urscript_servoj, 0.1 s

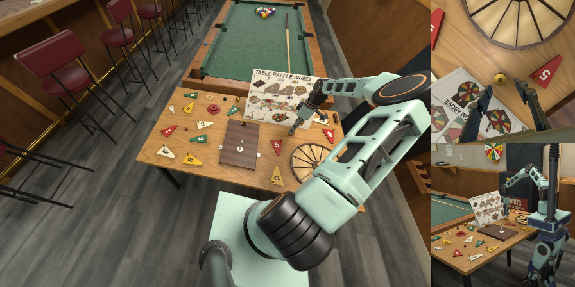R joints 38 64 36 75 -41 54 -55, 603 -178 69, 0 0 -100, -88 47 0, 60. Torso joints 429. Base. Camera -14 151 750, 50 12 -86, 24 -97 0
servoj([0.6625, 1.1187, 0.6247, 1.3147, -0.7146, 0.9368, -0.9639])
rq_move(143)
set_torso([0.429])
set_base([0.000, 0.000, 0.0000])

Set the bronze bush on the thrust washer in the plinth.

servoj([0.6625, 1.1269, 0.6217, 1.3094, -0.7167, 0.9323, -0.9665])
